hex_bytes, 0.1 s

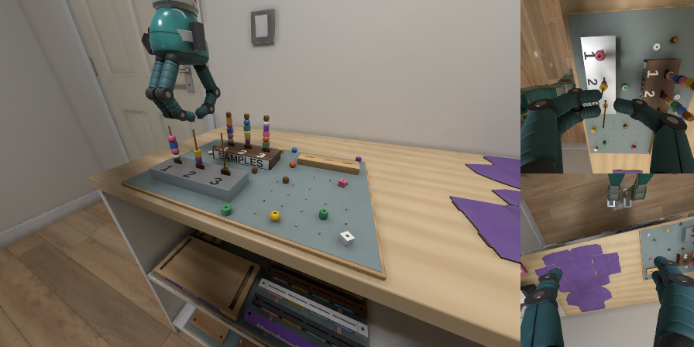R 292 -194 35, 0 100 0, -83 0 56, 126, tips 0 -75 146, 12 74 147, -12 74 147. L -119 66 321, -1 100 -4, 50 4 87, 15, tips 0 17 129, 12 -15 131, -12 -15 130. Base. Head 34 29. Camera 193, 0 48 88, 100 0 0

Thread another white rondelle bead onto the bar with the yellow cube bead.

8008008008008008000008008008008008008008008008008968CB78B800800800E22800800800800800800800800800800800800800800
